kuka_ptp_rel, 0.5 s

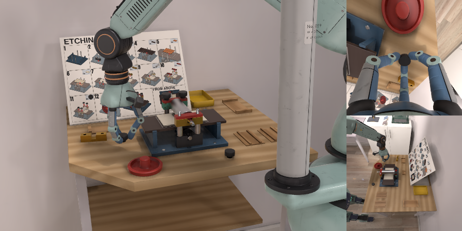R joints -48 44 86 -6 47 -31, 376 422 64, 0 -2 -100, 12 99 -2, 22, tips 0 -19 146, 17 9 146, -16 9 145. Torso joints 308. Base. Camera -558 561 482, 89 -27 -36, -30 -95 -2

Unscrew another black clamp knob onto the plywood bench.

PTP_REL {A1 -0.87, A2 6.71, A3 -5.30, A4 0.09, A5 -1.17, A6 27.60}
GRIP(6.8)
